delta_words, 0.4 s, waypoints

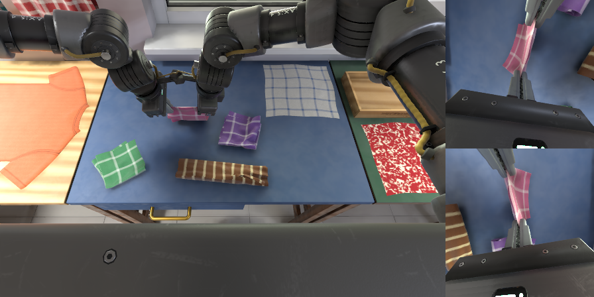R -64 538 430, -23 94 24, -3 -25 97, 4. L -166 540 427, 16 95 27, 3 27 -96, 3. Base. Head 0 62. Camera 1417, 0 88 47, 100 0 0

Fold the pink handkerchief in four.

R right 1 down 23 near 30 tipaway 3 close 4 L down 23 near 30 tipaway 3 open 2 B500500500 E499500
